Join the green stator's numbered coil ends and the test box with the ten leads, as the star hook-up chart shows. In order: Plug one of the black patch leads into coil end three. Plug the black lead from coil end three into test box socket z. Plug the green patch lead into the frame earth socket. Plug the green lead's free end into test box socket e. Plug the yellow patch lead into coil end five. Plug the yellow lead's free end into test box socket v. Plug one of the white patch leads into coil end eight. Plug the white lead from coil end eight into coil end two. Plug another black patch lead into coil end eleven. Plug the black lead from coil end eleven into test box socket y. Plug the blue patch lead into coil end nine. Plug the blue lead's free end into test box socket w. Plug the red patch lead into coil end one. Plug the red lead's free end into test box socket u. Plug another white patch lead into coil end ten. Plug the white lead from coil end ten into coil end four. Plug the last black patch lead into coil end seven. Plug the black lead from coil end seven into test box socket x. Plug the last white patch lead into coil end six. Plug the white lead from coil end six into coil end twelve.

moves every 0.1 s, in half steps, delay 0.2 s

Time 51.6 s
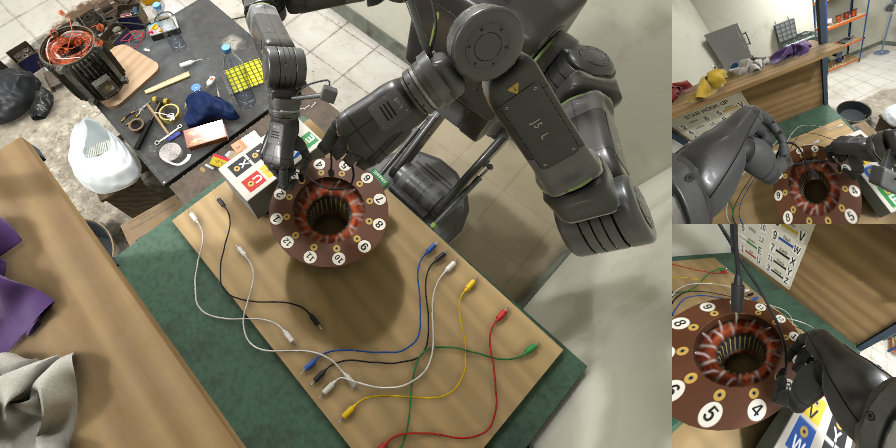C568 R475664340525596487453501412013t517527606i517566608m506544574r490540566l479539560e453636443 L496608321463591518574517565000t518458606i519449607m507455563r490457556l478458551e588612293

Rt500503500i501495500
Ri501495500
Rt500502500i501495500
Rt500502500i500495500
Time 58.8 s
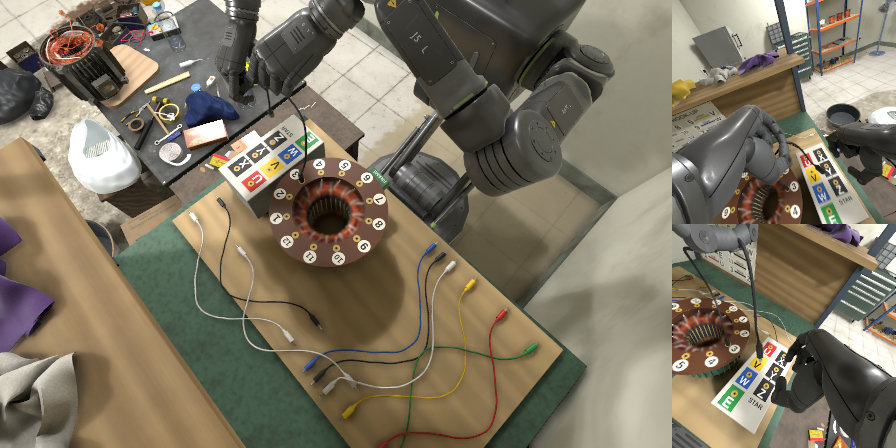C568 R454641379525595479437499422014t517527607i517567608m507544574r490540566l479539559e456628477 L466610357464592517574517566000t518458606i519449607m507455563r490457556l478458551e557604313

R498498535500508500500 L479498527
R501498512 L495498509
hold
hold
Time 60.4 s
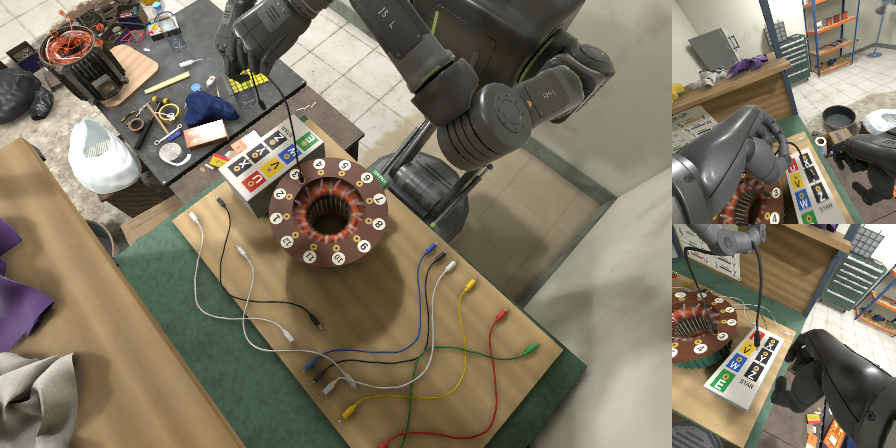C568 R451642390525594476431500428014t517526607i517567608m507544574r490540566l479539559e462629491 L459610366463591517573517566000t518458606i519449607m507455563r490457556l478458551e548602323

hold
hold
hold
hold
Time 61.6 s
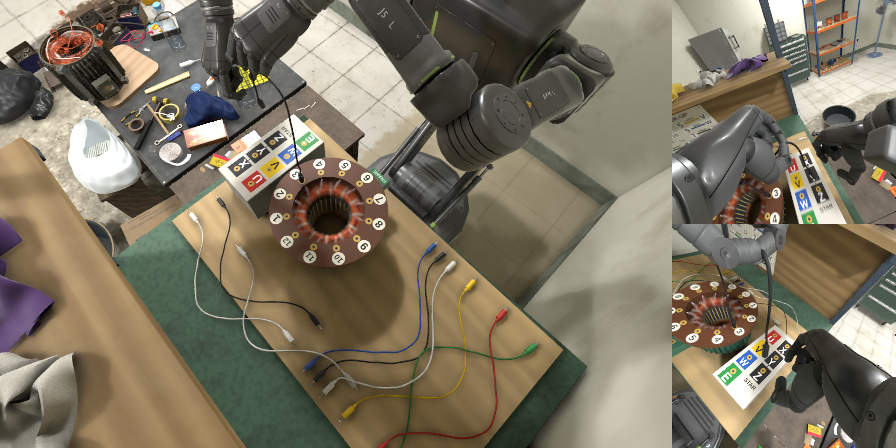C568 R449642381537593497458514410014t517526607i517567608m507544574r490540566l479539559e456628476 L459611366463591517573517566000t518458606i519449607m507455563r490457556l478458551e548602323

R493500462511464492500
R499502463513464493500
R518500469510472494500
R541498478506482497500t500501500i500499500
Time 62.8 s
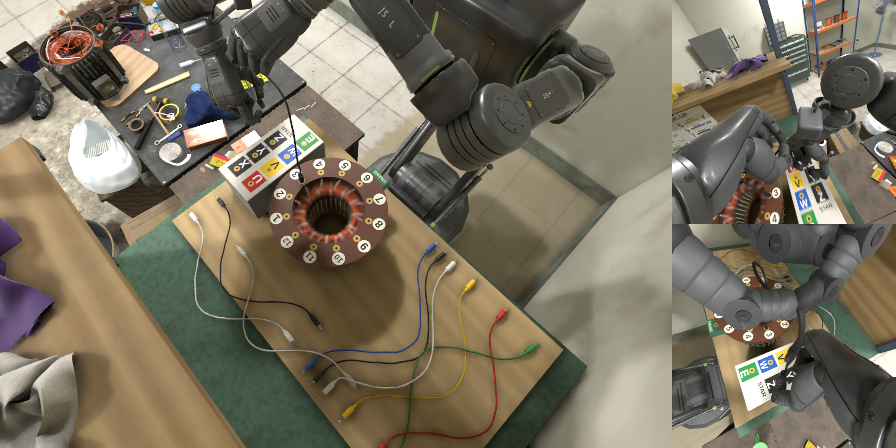C568 R456643371541589522494527404013t517527607i517567608m507543574r490540566l479539559e453627452 L459611366463591517573517566000t518458606i519449607m507455563r490457556l478458551e548602323

hold
R504496500
hold
hold
R504496502
R503494504
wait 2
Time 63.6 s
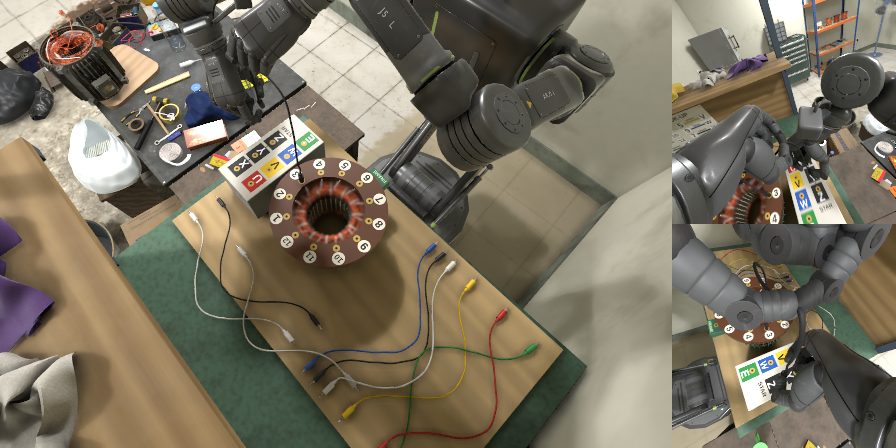C568 R456643371541588522494527404013t517527607i517567608m507543574r490540566l479539559e453627452 L459610366463591517573517566000t518458606i519449607m507455563r490457556l478458551e548602323

R502496501
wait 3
Rt500501500i500499500
hold
Rt500504500i501495500
Rt500504500i501495500
Ri501495500
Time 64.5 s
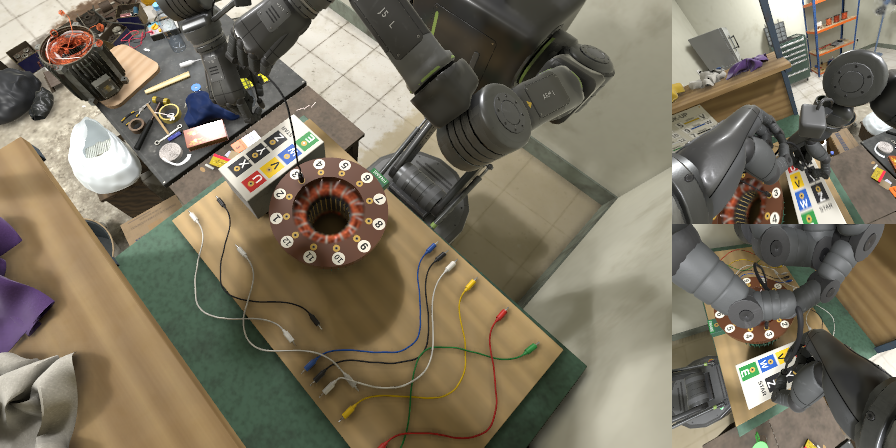C568 R456642371541588522494527404011t517529607i517565608m507543574r490540566l479539559e453627452 L459610366463591517573517566000t518458606i519449607m507455563r490457556l478458551e548602323

Rt500503500i500495500
Ri500495500
Rt500502500i500495500
Rt500503499i501494499
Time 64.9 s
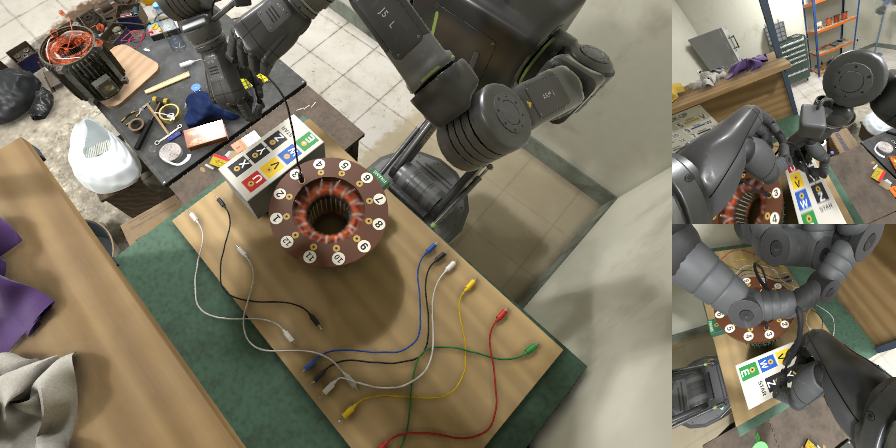C568 R456642371541588522494527404004t517533607i518559608m507543574r490540566l479539559e453627452 L459610366463591517573517566000t518458606i519449607m507455563r490457556l478458551e548602323

Rt500503499i501494499
Rt501502498i501496498
Rt502509494i502491493m500500498r500500498l500500498
Rt502516490i503486489m500500497r500500497
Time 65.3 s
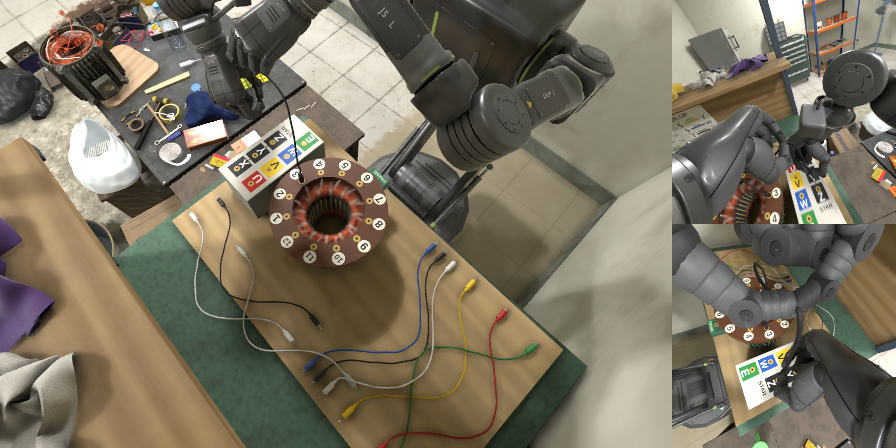C568 R456642371541588522494527404001t517533607i519555609m507543574r490540566l479539559e453627452 L459610366463591517573517566000t518458606i519449607m507455563r490457556l478458551e548602323

Rt501517490i503485489m500500497l501500497
Rt501518490i503483489m500500497r500500497
Rt501518489m500500497r500500497l501501497
Rm500500497
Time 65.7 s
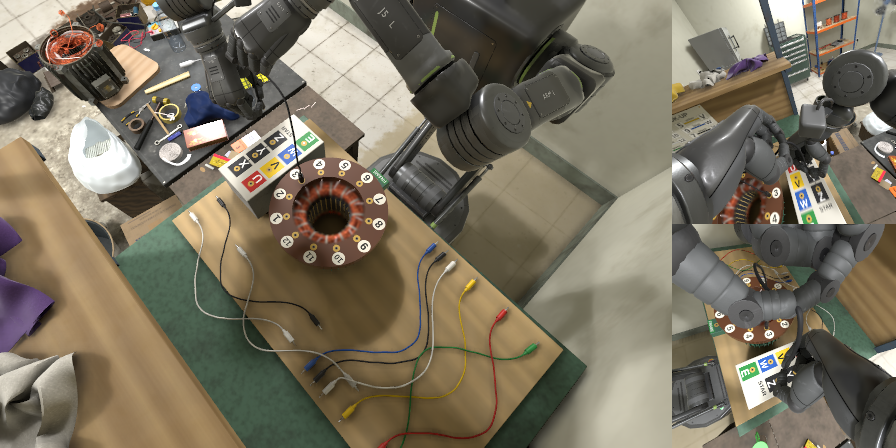C568 R456642371541588522494527404001t518533607i519555608m507544571r490540563l479539557e453627452 L459610366463591517573517566000t518458606i519449607m507455563r490457556l478458551e548602323

Rm500500497r500500497l500500498
Rm500500497l500500498
R502506501497506501500t503518489i503483488m500500497r500501497l500500498 L504506497
R501520503492520503500 L505524496
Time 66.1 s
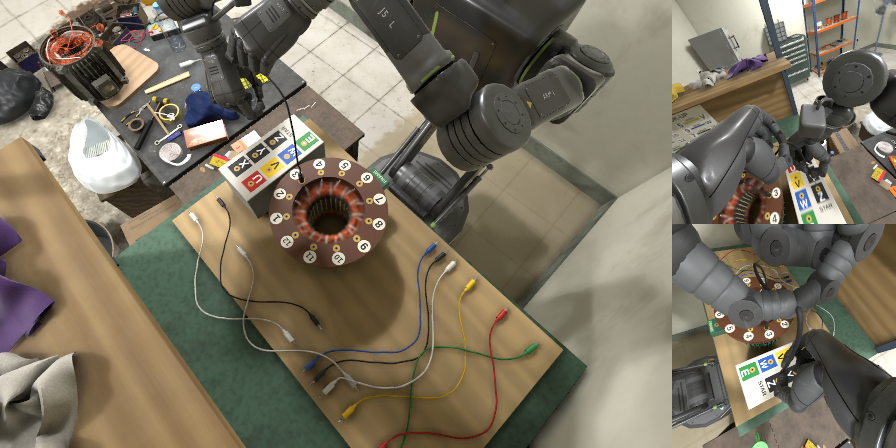C568 R456642371541588522494527404001t517534607i519555609m507544567r490540560l479540554e453627452 L459610366463591517573517566000t518458606i519449607m507455563r490457556l478458551e548602323

R499530506487532502500m500501498l500501499 L506542489
R501534507485536503500m500501498r499501499l500501499e504520565 L507550486
R502534505485536503500 L510554481
R503536504485536503500 L512556477e515530472
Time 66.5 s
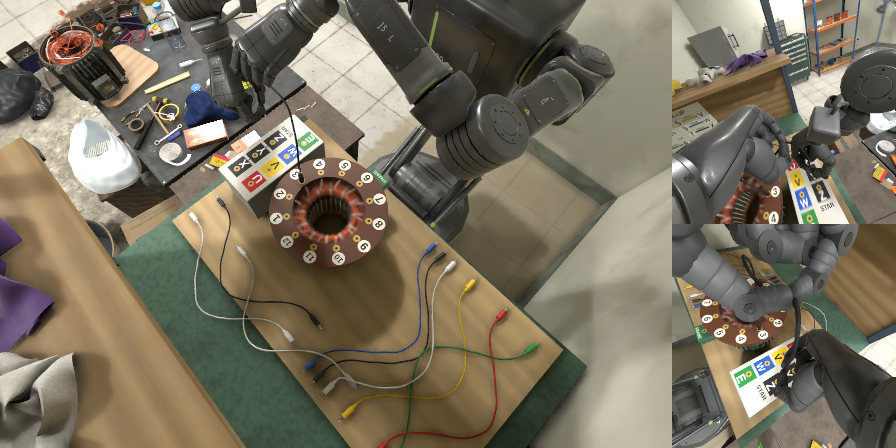C568 R456647372542590511479521404001t517533607i519555609m507544564r490541557l479540552e453630458 L459617365463591517573517566000t518458606i519449607m507455563r490457556l478458551e548605321

R503534504485536503500r500501499l500501499 L510552481
R502536505484536505500 L507548486
R501536507484536505500 L505546494
R499536506486536504500 L503540499
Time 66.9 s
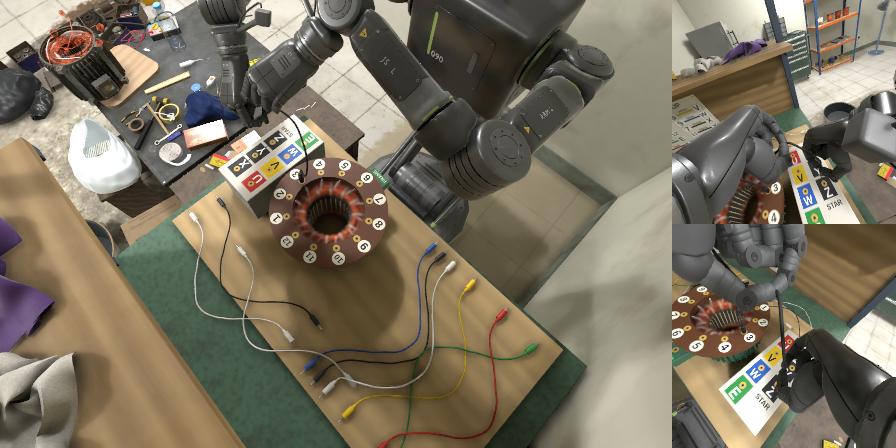C568 R455656372539591487452508413002t517533607i519555609m507545563r490542556l478542551e455634474 L461629361463591517573517566000t518458606i519449607m507455563r490457556l478458551e551613314

R500542504487532502500 L501542503
R504550502490524502500 L502550501
R504542500495512502500 L504542500
R503522499 L503522499
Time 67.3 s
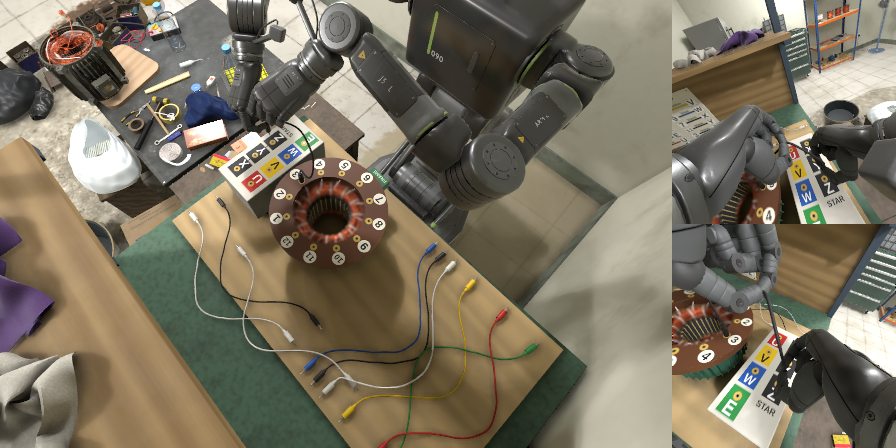C568 R455663372533590472435501424002t517533607i519555609m507545563r490542556l478542551e457637481 L461637361463591517573517566000t518458606i519449607m507455563r490457556l478458551e551617313

L503502499
hold
hold
R503496499500502500500
R503496499
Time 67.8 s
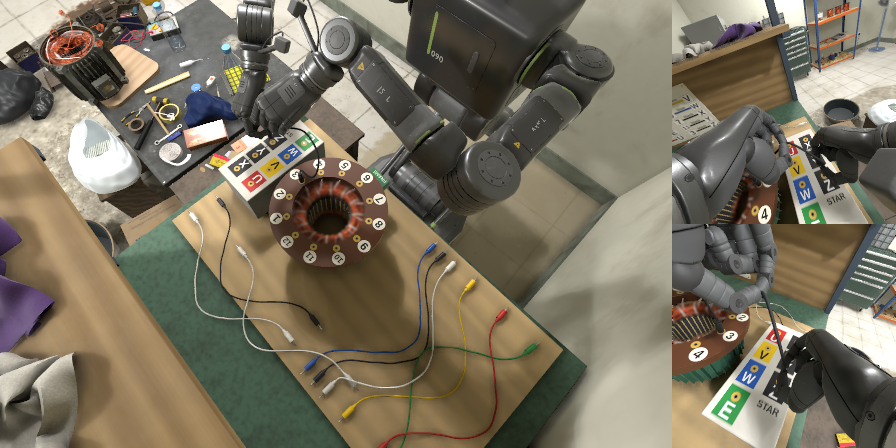C568 R455668372532590470433499426002t517533607i519555609m507545563r490542556l478542551e458639483 L461642361463591517573517566000t518458606i519449607m507455563r490457556l478458551e551621313

L504498497
hold
hold
hold
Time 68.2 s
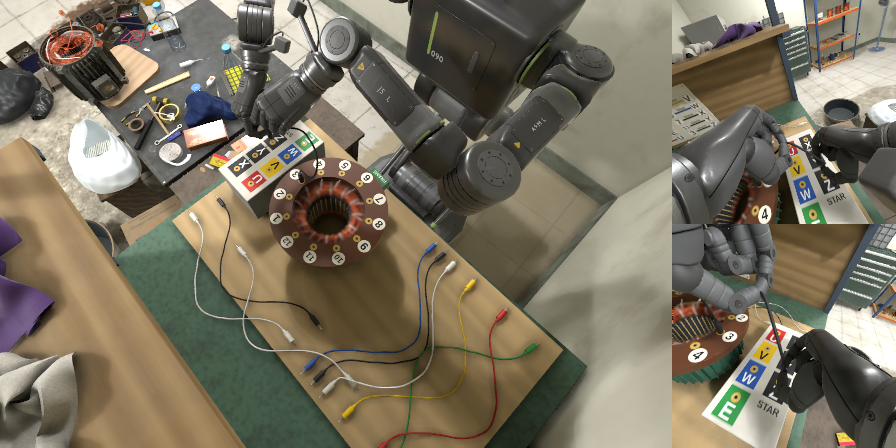C568 R455668372532590470432499426002t517533607i519555609m507545563r490542556l478542551e458639483 L461642361463591517573517566000t518458606i519449607m507455563r490457556l478458551e551621313

R504506502505500498500 L503510499
R502514501511500497500 L502522501
R503518499 L502530501e501510498
R504516497 L503524499e500506500
L504514500
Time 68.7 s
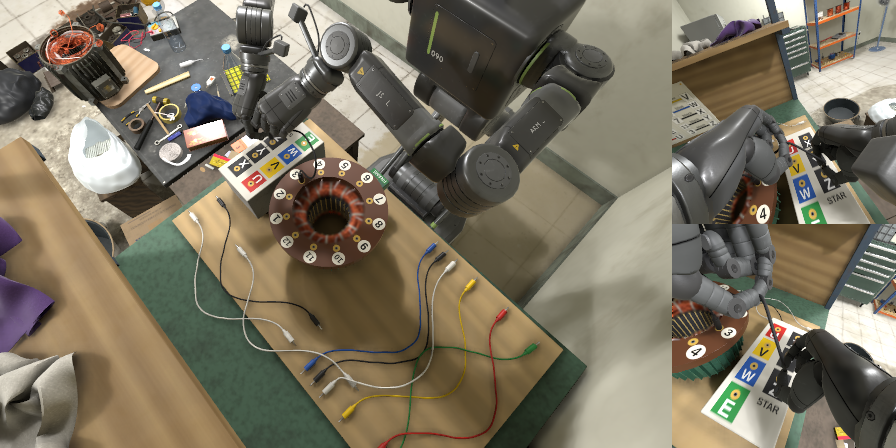C568 R455670373533591474432504427002t517533607i519555609m507545563r490542556l478542551e458639482 L461645361463591517573517566000t518458606i519449607m507455563r490457556l478458551e551622312

R504504502
hold
hold
R503508499t503522486i504481486r500501500
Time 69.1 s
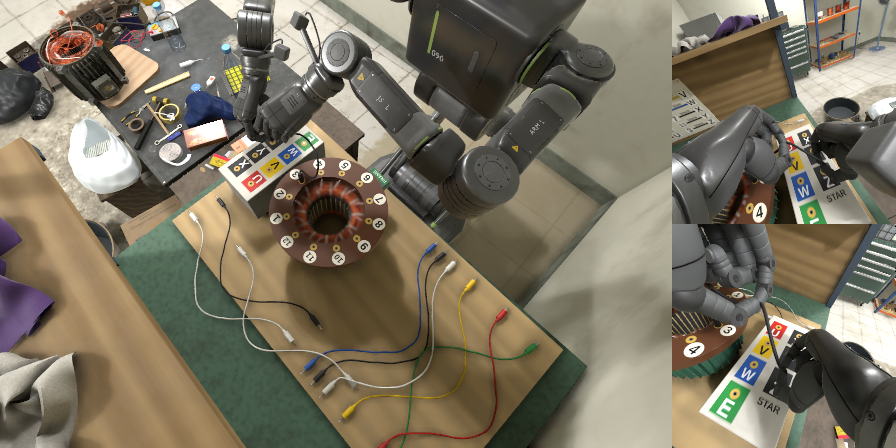C568 R455671372533591474432503427002t518533607i519555609m507545563r490542556l478542551e458639481 L461648361463591517573517566000t518458606i519449607m507455563r490457556l478458551e551623312

R504514500t504527480i506476480
R504518502t504528479
R505518503t503529478i506475479
R505522503i506475480
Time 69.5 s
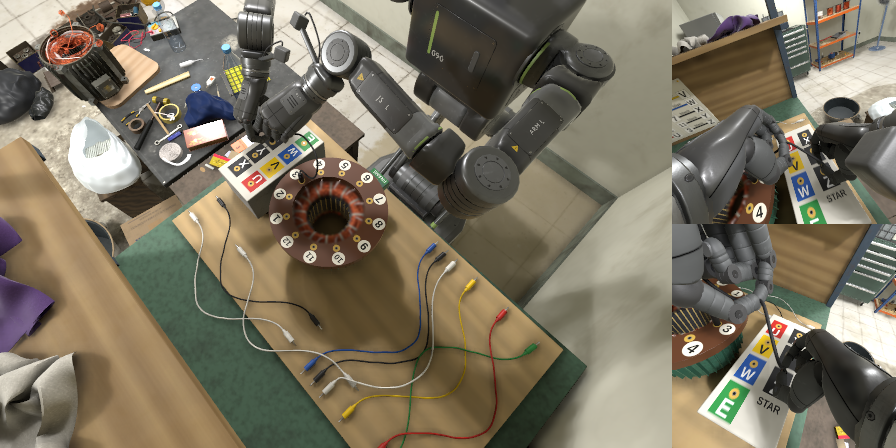C568 R455672372533591474432503427002t519533607i519555608m507545563r490543556l478542551e458639481 L461648361463591517573517566000t518458606i519449607m507455563r490457556l478458551e551623312

R505526503
Ri506476482 L501498498
R506522505
hold
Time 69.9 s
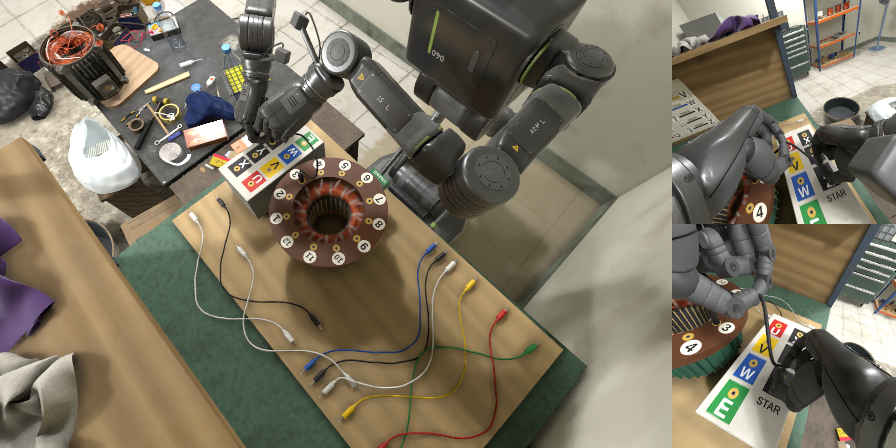C568 R454673372533590473432502427000t524534607i519554605m507545563r490543556l478542551e458640482 L461648361463591517573517566000t518458606i519449607m507455563r490457556l478458551e551623312

hold
R508526506
R510532507
R510532507t498528479i505476484
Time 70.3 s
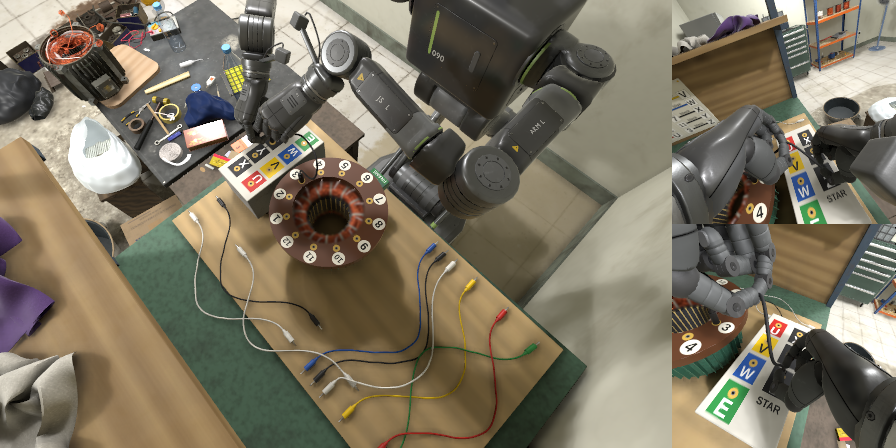C568 R454673372533590473432502427000t524534607i519554605m507545563r490543556l478542551e458640482 L461648361463591517573517566000t518458606i519449607m507455563r490457556l478458551e551623312

hold
hold
R507514504t496524484i504479489r500500499
R504500500t498521486i504481490m500501499
R505498498t497516491i502488495m500500502r500499502l500499501
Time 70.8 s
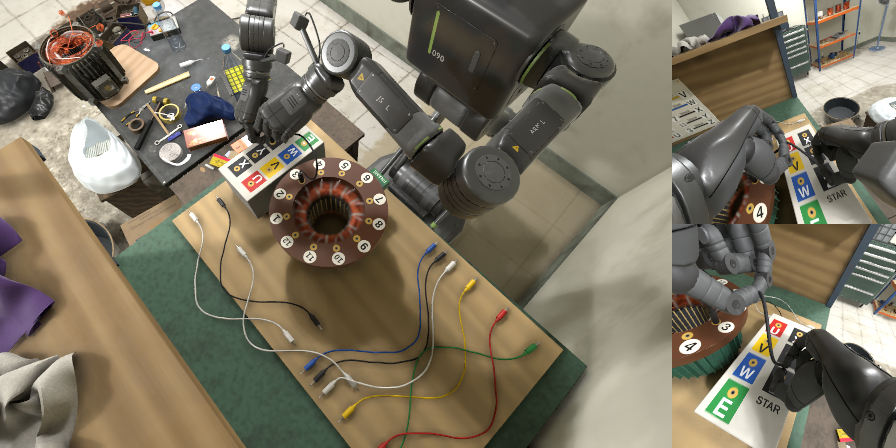C568 R454674373532590472432502427000t525535606i519554604m507545563r490543556l478542551e459640483 L461648361463591517573517566000t518458606i519449607m507455563r490457556l478458551e551623312

Rt496502497i500502500m500498507r500498507l501499503
R508500502t494493500i498513501m500499507r500498506l501498507
Rt495490500i498514502r500499507l500499505
Rt494489501i498512501m500500502r500499505
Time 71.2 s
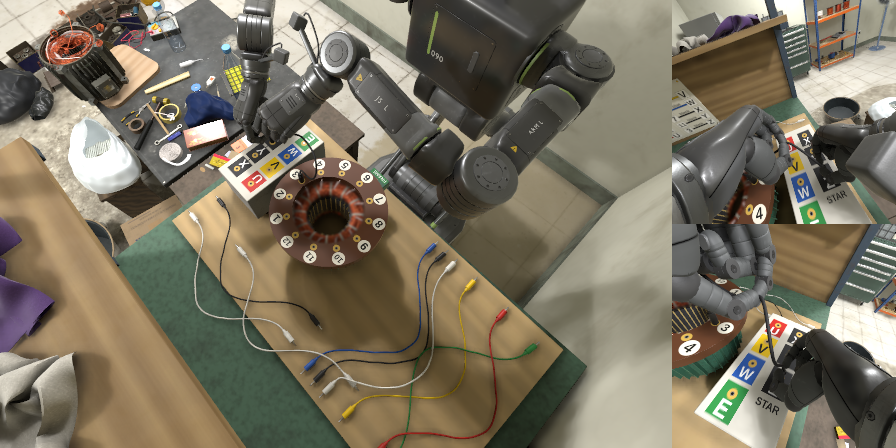C568 R454673372533591474432504427000t523535606i519556606m507543567r490541560l479541553e458640482 L460648361463591517574517566000t518458606i519449607m507455563r490457556l478458551e551623312

Rt497495500i499504500m499500505r500499503l500500502
Rt498500500r500500502
Ri500499500
Rm500500501l500500501 L504498500
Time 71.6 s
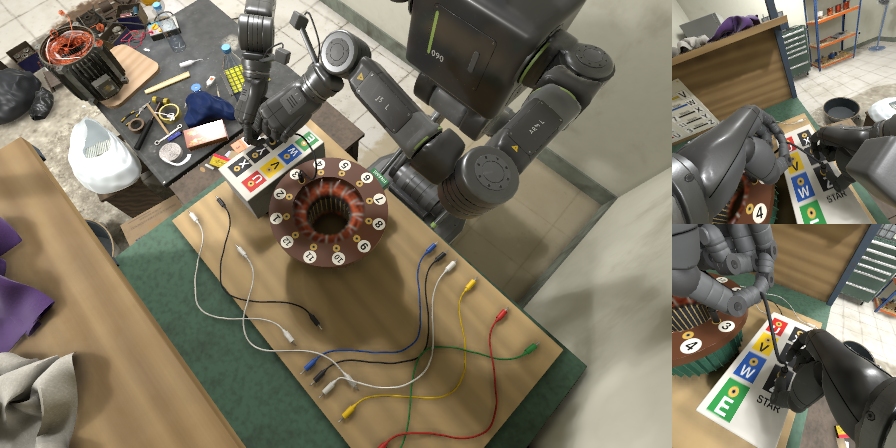C568 R455674373533591474432504427016t517525607i517569608m506543571r490540565l478540557e458640482 L461648361463591517573517566000t518458606i519449607m507455563r490457556l478458551e551623312

R502496501
R495492509501500503500
R489486517503500506500l501499501
R486482522504500509500
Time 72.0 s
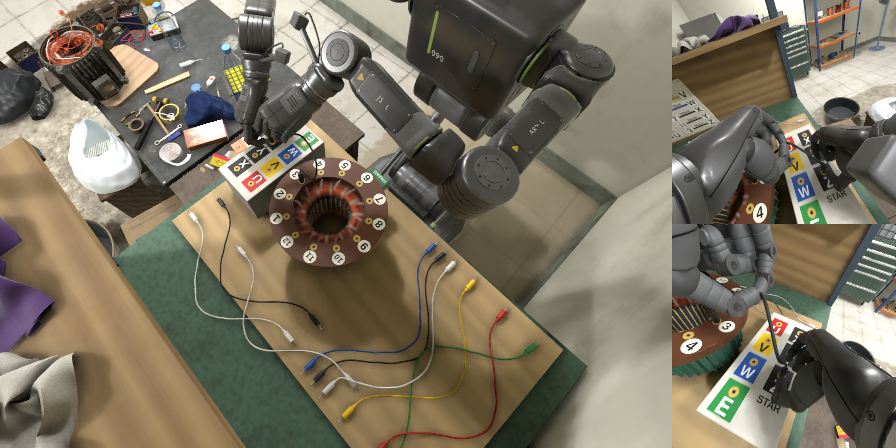C568 R454673373533591474432504427015t517526607i517568608m506544574r490540566l478540559e458640482 L461648361463591517573517566000t518458606i519449607m507455563r490457556l478458551e551623312

R485482524503502508500
R485482524503502508500
R489484521503500508500
R493488514502500505500
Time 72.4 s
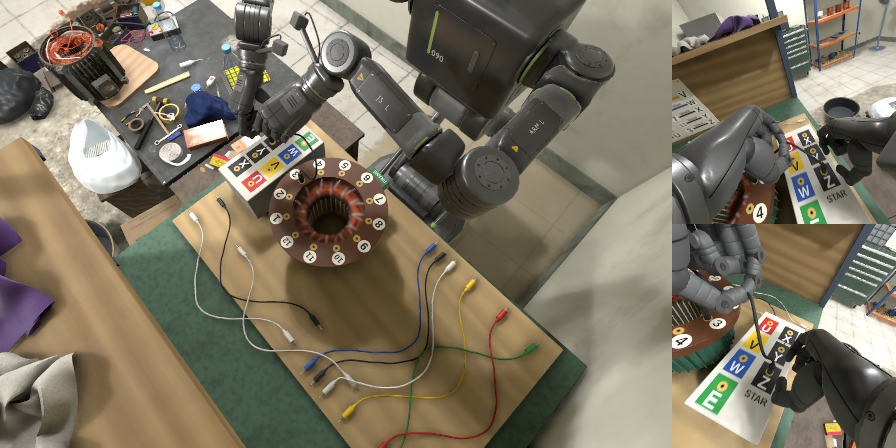C568 R451671377528593476431502427014t517526607i517568608m506544574r490540566l479539560e459638485 L461648361463591517573517566000t518458606i519449607m507455563r490457556l478458551e551623312

hold
hold
hold
hold
R512512481506500505500e490498477
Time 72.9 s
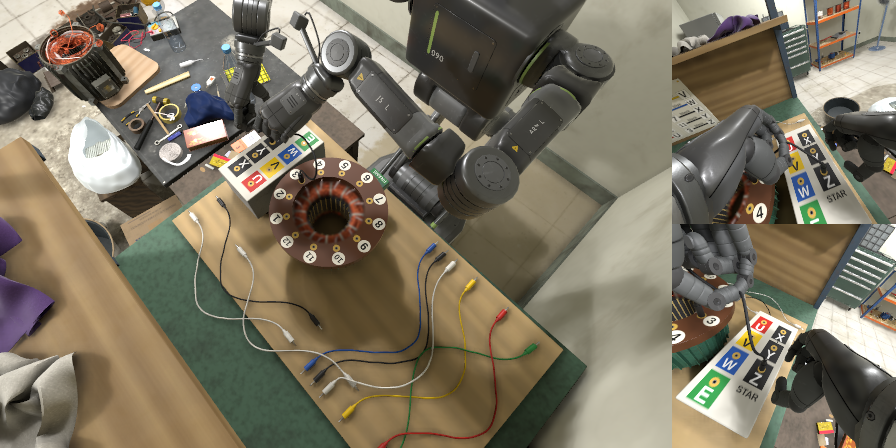C568 R449669380525594476431500427014t517526607i517568608m506544574r490540566l479539560e460637487 L461648361463591517573517566000t518458606i519449607m507455563r490457556l478458551e551623312

R522522466510500512500
R530520459508500511500t501503499i501497499m500500499r500500499l500500499
R527506469t501501500i500499500m500500501l500501500
R520500483t501504499i501496499m500500499l500501499
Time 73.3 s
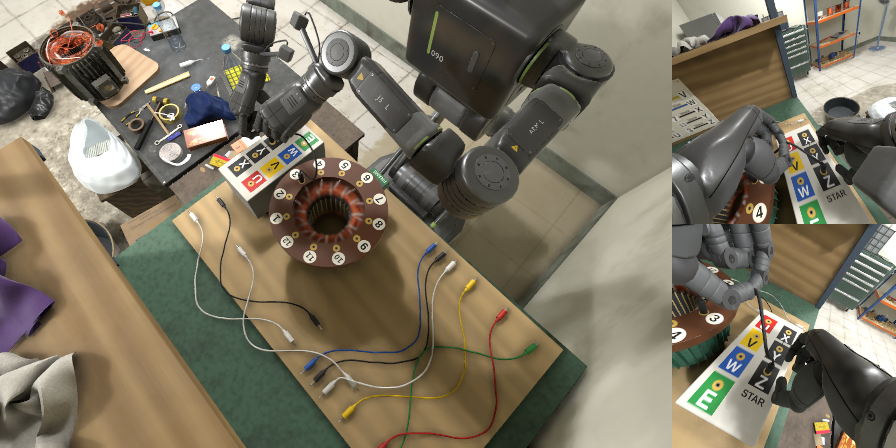C568 R451672376521596480432500427014t517526607i517568608m506544574r490540566l479539560e458637483 L461648361463591517573517566000t518458606i519449607m507455563r490457556l478458551e551624312

Rt500499500i500500501m500500501l500500501
hold
hold
hold
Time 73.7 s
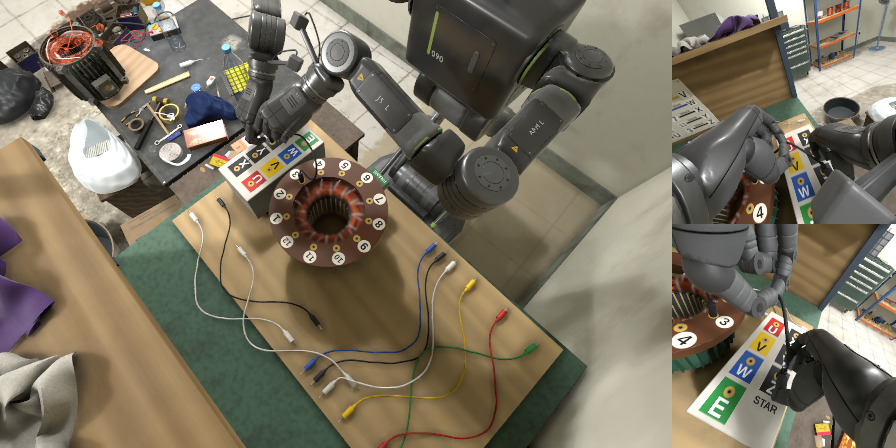C568 R454673373520596481431500427012t517528606i518566608m506543574r490540566l479539560e457638478 L461648361463591517573517566000t518458606i519449607m507455563r490457556l478458551e551623312

hold
R503498499t500501500i500499500
hold
Rt500505500i500495500
Ri500495500
Ri500494500
Rt500502500i501494500
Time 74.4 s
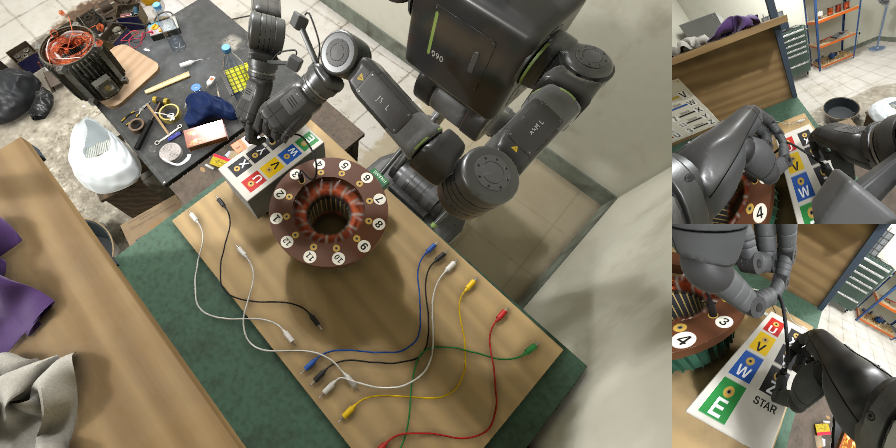C568 R454673373520596481431500427011t517529606i518565608m506543574r490540566l479539560e457638478 L461648361463591517573517566000t518458606i519449607m507455563r490457556l478458551e551623312

Rt500502500i501494500
Rt500498500i501494499
Rt500497500i500494499
R503498499t500499500i500499499
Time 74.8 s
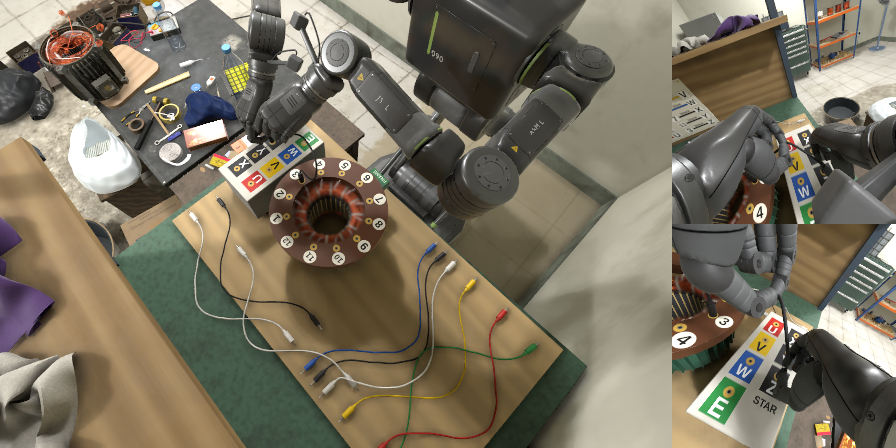C568 R454673373520596481431500427003t517533606i519558609m506543574r490540566l479539560e457638478 L461648361463591517573517566000t518458606i519449607m507455563r490457556l478458551e551623312

Rt501505498i501497498m500500499r500500499l500500499
Rm500500497r500500498l500500498
hold
Ri501495497m500500497r500500498l500500498
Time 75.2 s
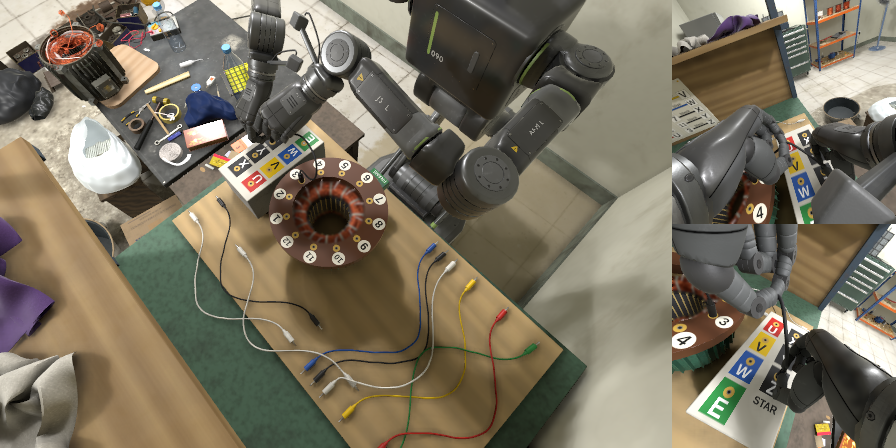C568 R454673373520596481431500427002t518532606i519555608m506543574r490540565l479539559e457638478 L461648361463591517573517566000t518458606i519449607m507455563r490457556l478458551e551623312

Rt500504498i501494497m500500497r500501498l501501498
Ri501493496r500500498l501501498
Rt500505497m500500498r500501498l500501498
Ri501492495m500500498r499501498
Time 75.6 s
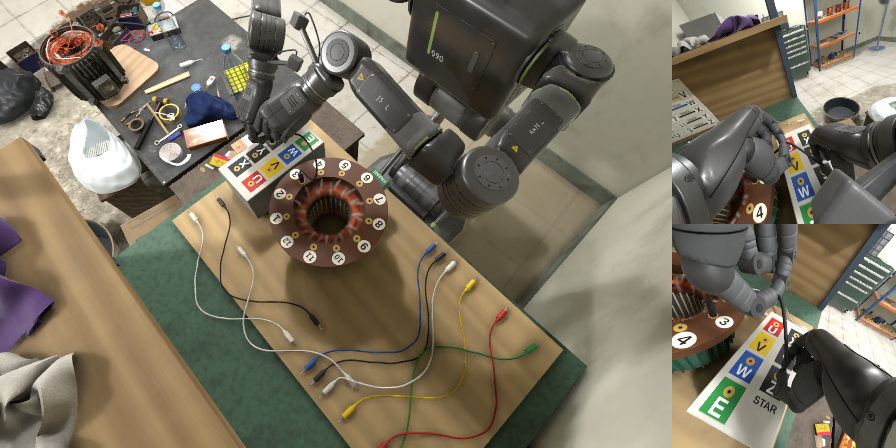C568 R454673373520596481431500427001t518534606i519556608m506543570r490540563l479539557e457638478 L461648361463591517573517566000t518458606i519449607m507455563r490457556l478458551e551623312

Rt500506497i501491495r499501498l500500498
R503502499t500507496
R504510502i501490494
R503518504t500508496
R503524506i502489493m500500501r500500501l500500501
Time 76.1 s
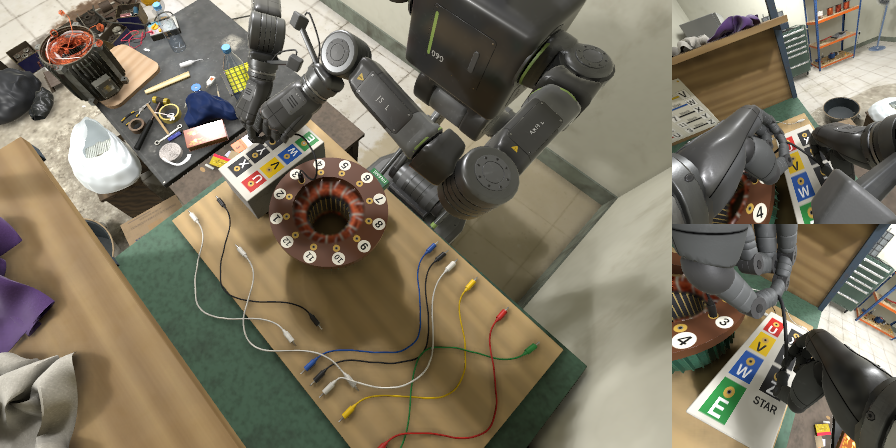C568 R454673372520596480431499427001t518534606i519556608m506543568r490541560l479540554e457638478 L461648361463591517573517566000t518458606i519449607m507455563r490457556l478458551e551623312

R503526504t500509495
R504522502i502488493
R504516500503500499500
Rt502510496i499486492m500500499r500500499
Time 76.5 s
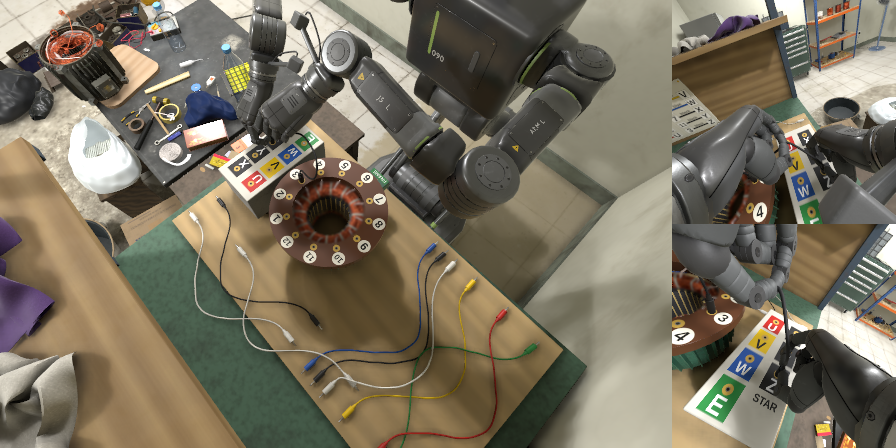C568 R454675373519596480431499427000t518534605i524556608m506543568r490541561l478540555e457639479 L461648361463591517573517566000t518458606i519449607m507455563r490457556l478458551e551624312

R504512500
hold
R505508498t501511496i503485491l501500499
R505502496t501512495i503484490m500501499r500500499
R505500496t501506498i502492496m500500499l500500499
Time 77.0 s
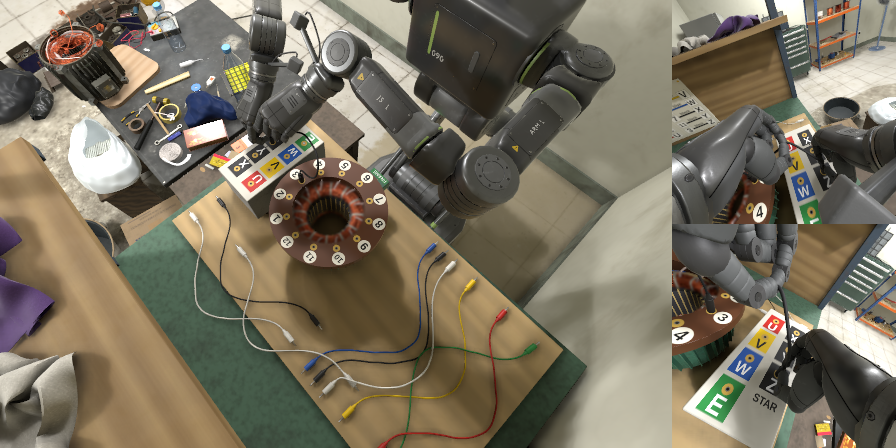C568 R454675373520596480431499427000t518535605i518556608m506543568r490541560l478540555e457639479 L461648361463591517573517566000t518458606i519449607m507455563r490457556l478458551e551624312

R505500496t500500499i499500500m500500501r500500501l500500501
Rt500499500i500501500m500499501r500500501
Rt500498500i499502500l500500501
Rt500497501i499503500
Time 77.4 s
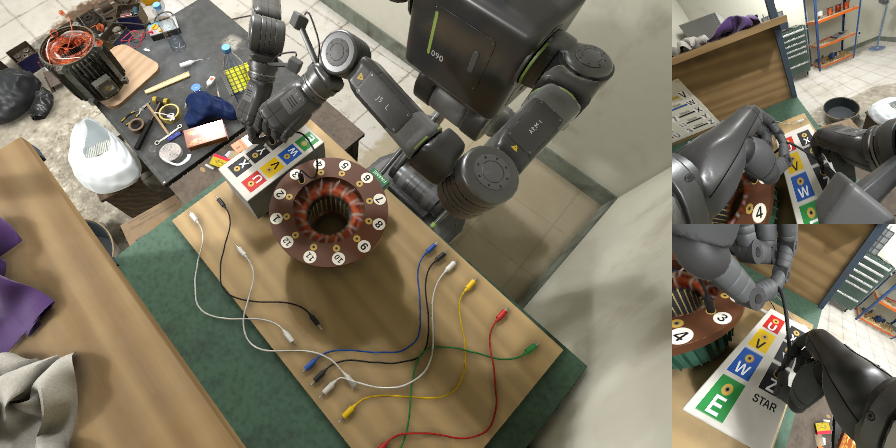C568 R454675373520596481431500427001t517534605i519556608m506544567r490541560l478540555e457639479 L461648361463591517573517566000t518458606i519449607m507455563r490457556l478458551e551624312

Rt500496501i499503500
Rt500491501i499509500m500500502r500500502l500500501
Rt500492500i499508499r500499503l501499502
Rt500496500m500500505l501499503
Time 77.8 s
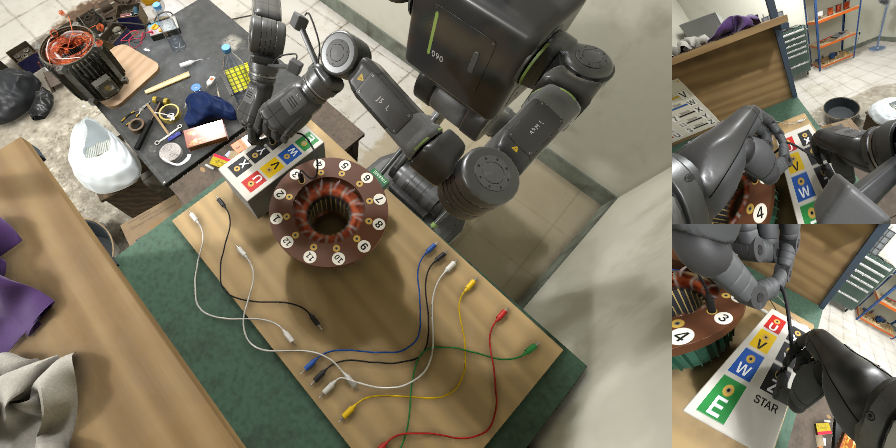C568 R454675373520596481431500427006t517530606i518560608m506543568r490541561l478540555e457639478 L461648361463591517573517566000t518458606i519449607m507455563r490457556l478458551e551624312

Rt500501500r500499503
Rm500501504r500500502
Rr500500502l500500501
R498492504l500500501
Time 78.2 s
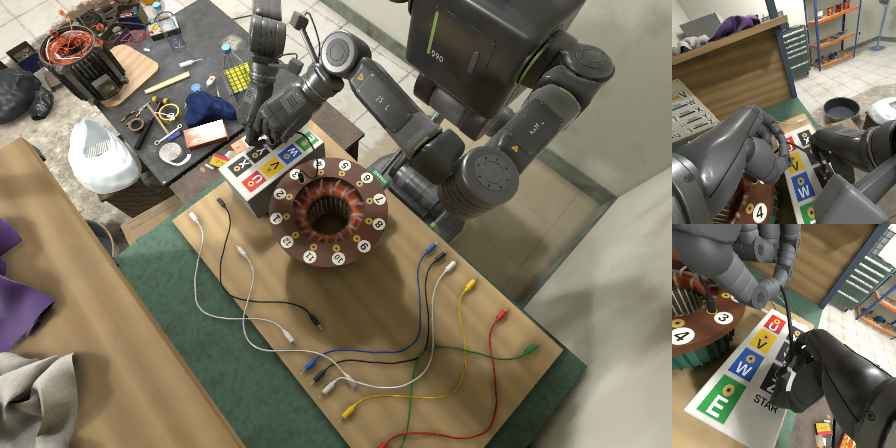C568 R454675373520596481431500427015t517525606i517567607m506543573r490540564l479539558e457639478 L461648361463591517573517566000t518458606i519449607m507455563r490457556l478458551e551623312

R493486514496500498500
R487480520496500495500
R487480525496500495500
R486478522496500495500
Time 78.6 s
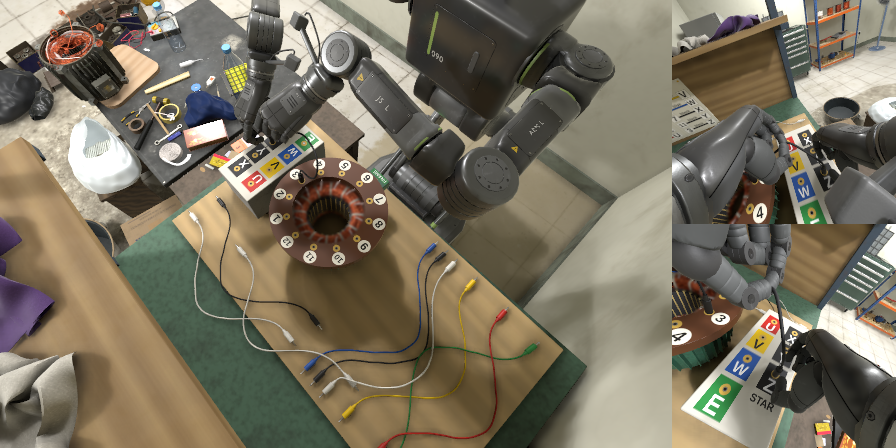C568 R453673375521596480431500427015t517526606i517567607m506544574r490540566l478539559e457639480 L461648361463591517573517566000t518458606i519449607m507455563r490457556l478458551e551623312

R486478522496500495500
R491482518497500496500
hold
hold
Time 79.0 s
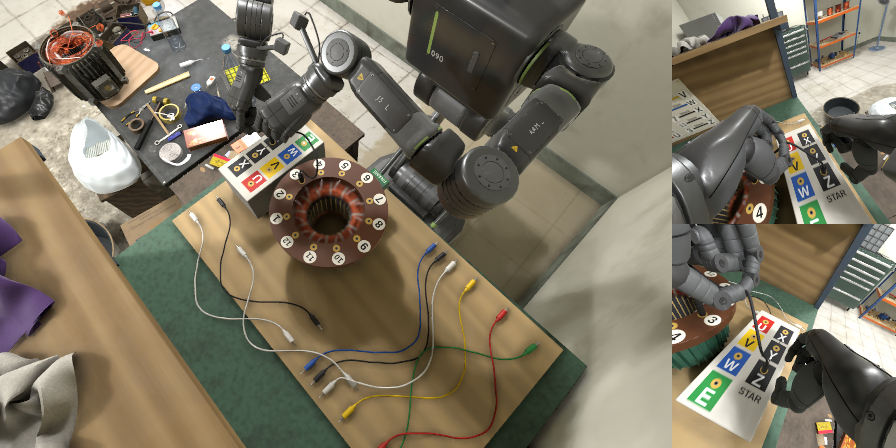C568 R449669380524594477431500427015t517526606i517567607m506544574r490540566l478539559e460637486 L461648361463591517573517566000t518458606i519449607m507455563r490457556l478458551e551623312

hold
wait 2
R501470507 Lt502487491i503512491m500500501
R500438513 Lt500498497i500501497m500502503r500502503l500500502
R500410521 Lt499510501i498488500m500500506r500501505l501503505
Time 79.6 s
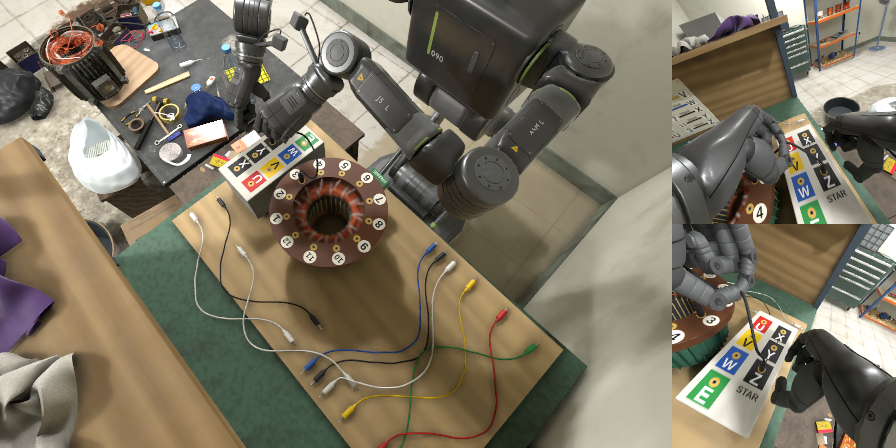C568 R449669380524594477431500427015t517526606i517567607m506544574r490540566l478539559e460637487 L461648361463591517573517566000t518458606i519449607m507455563r490457556l478458551e551624312

R501398523 Lt499515502i498483501m500501506r500502506l501502504
R500392525e500466504 Lt500517503i498483502m500500505l500501503
R500394522 L505494496t500509502i499492501m499500506r500500502l500500502
R500408521 L516478483t500502499i500498500r500500502
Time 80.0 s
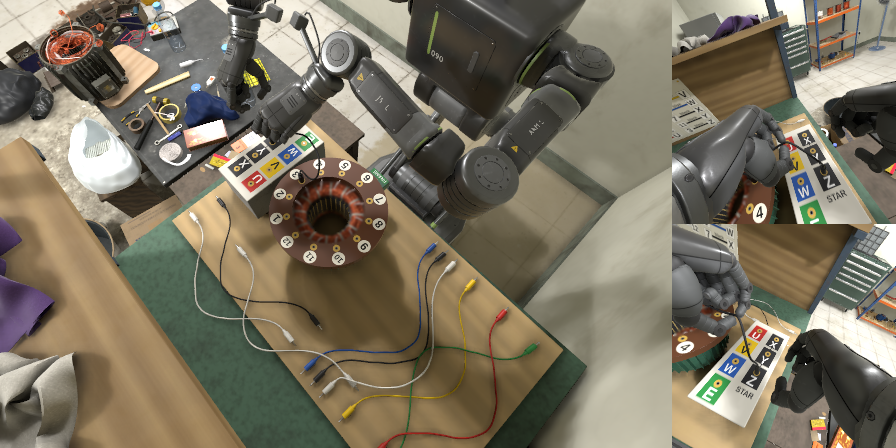C568 R449653383524594477431500428015t517526606i517567607m506544574r490540566l478539559e460633487 L461648361463591517573517566003t517466606i518439607m507456568r490459561l479460555e551623312

R502428514 L533460468i500501500m500500503r500500502l500500502
R503458508 L553456446499496497500r500500502
R504482502 L569464432498492495500i500501500r500500502l500500502e555478459
L577474425499488493500e563480456
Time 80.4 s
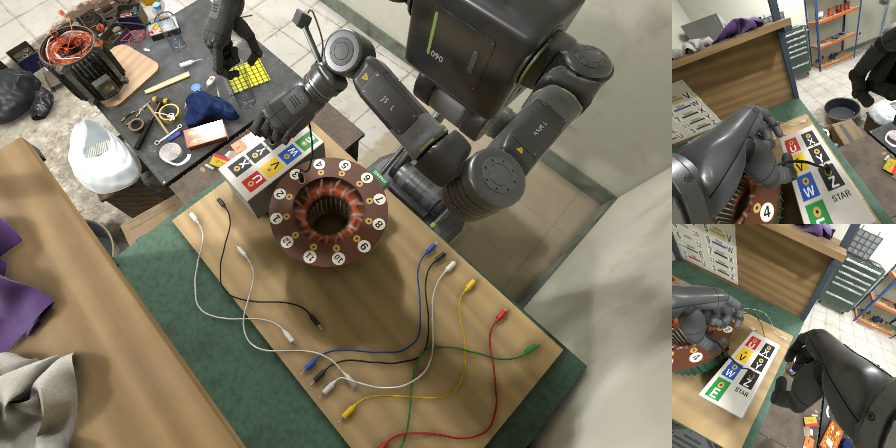C568 R448634388524594477431500427015t517526606i517567607m506544574r490540566l478539559e459626486 L465643356463591517573517566015t517474606i517432608m506456574r490459564l478460558e557621307

L580482425498486490500e568486457
L580488425498486490500l501501501e567490463
L581486423498486490500
L585480416498486490500
